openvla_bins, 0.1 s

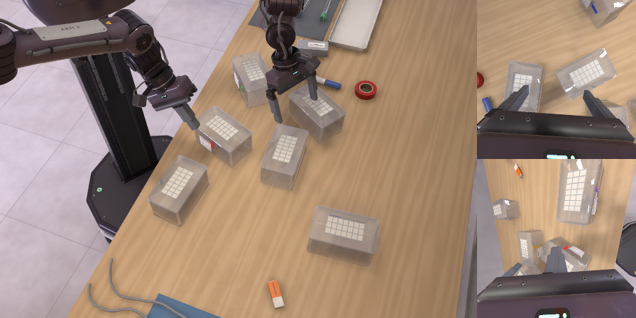R -110 -86 1140, 50 71 50, -79 15 59, 0. L 147 -134 1189, 24 76 61, -79 52 -33, 110. Camera 1032, -4 -58 -81

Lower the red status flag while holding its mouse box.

125 130 132 140 137 126 1 110 132 125 128 125 125 255
